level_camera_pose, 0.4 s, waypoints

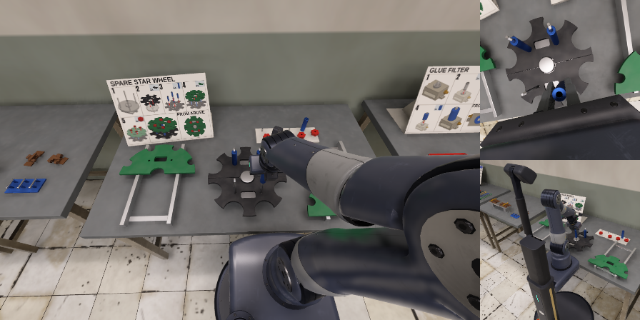R 80 535 335, -3 94 34, 100 0 8, 21. Base. Head -3 54. Camera 734, 0 81 58, 100 0 0
R520634334497594534600500508021 B500500500 E500500

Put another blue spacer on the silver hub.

R520641334497594533600500508000
